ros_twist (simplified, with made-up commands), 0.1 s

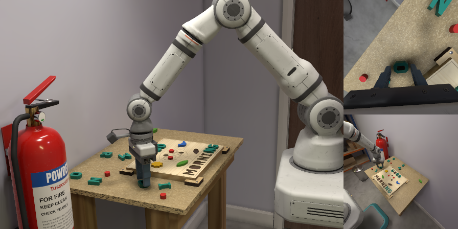R 557 177 23, 0 0 -100, 66 -75 0, 47. Base. Camera 92 1282 579, 30 -91 -29, -95 -31 -3

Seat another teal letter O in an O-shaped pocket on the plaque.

twist: {linear: {x: -0.001, y: 0.000, z: -0.005}, angular: {x: 0.00, y: 0.00, z: 0.00}}
gripper: {position: 0.047}
cmd_vel: {linear: {x: 0.000, y: 0.000}, angular: {z: 0.00}}
